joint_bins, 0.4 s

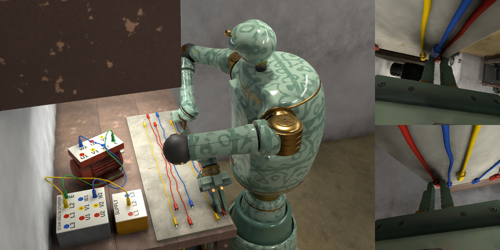R joints 90 58 -132 131 93 -138 43, 309 -419 29, 10 -76 -65, 99 13 0, 12. L joints 95 0 -133 118 136 -112 75, 230 180 29, -16 75 -64, -98 -21 1, 12. Torso joints 297. Base. Camera 474 1096 1020, -11 -82 -56, -99 13 0

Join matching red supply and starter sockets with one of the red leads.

139 124 143 131 143 138 130 0 145 146 141 141 120 132 129 0 128 128 128 128
